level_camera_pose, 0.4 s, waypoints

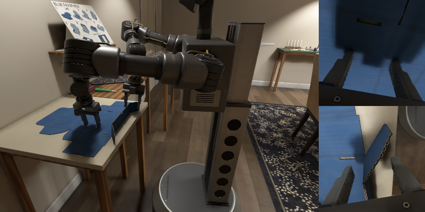R -147 433 915, -14 98 -14, 99 13 -8, 59. L -325 465 779, 4 98 17, -97 0 25, 59. Base. Camera 1242, 0 43 90, 100 -1 0
R463608479486598486599513492059 L419616445504598517403500525059 B500500500

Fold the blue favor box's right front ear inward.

R459610485482597486595520522059 L419619444504598517403500525060
